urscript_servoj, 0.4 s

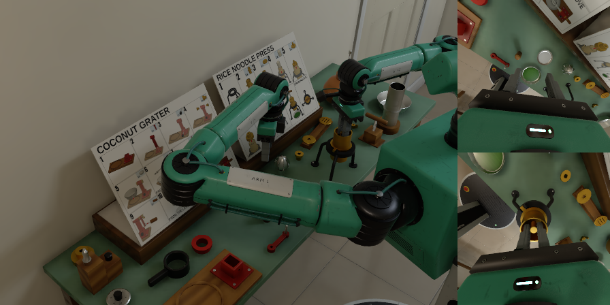R joints 93 33 -86 120 -85 94 11, 462 -86 177, 0 0 -100, 97 -25 0, 15. L joints 101 50 -88 120 -79 95 -64, 484 202 220, 1 0 -100, 71 -71 1, 53. Torso joints 542. Base. Camera -373 916 1111, 64 -44 -63, -56 -83 0
servoj([1.6219, 0.5827, -1.4972, 2.0875, -1.4907, 1.6376, 0.1918]) # right
rq_move(220) # right
servoj([1.7625, 0.8722, -1.5436, 2.0968, -1.3874, 1.6507, -1.1236]) # left
rq_move(131) # left
set_torso([0.542])
set_base([0.000, 0.000, 0.0000])

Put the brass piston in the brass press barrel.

servoj([1.6177, 0.5834, -1.4994, 2.0894, -1.4970, 1.6329, 0.1926]) # right
rq_move(237) # right
servoj([1.7582, 0.8896, -1.5442, 2.0987, -1.3926, 1.6510, -1.1394]) # left
